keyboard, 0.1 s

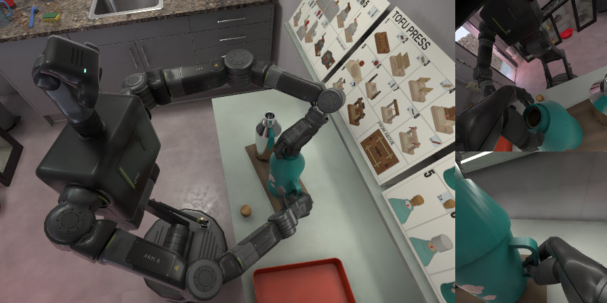R 189 953 460, -13 71 69, 98 0 18, 0, tips 16 50 120, 26 50 126, 5 46 124, -10 42 60, -22 40 55. L 158 760 532, 0 100 -1, 90 1 43, 62, tips 15 -8 124, 24 -85 126, 6 -85 125, -10 -40 66, -21 -39 59. Base. Camera 1849, -5 82 58, 100 7 0

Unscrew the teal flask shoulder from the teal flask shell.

R> w1 index 1 0 -1 middle -1 0 0 L> w1
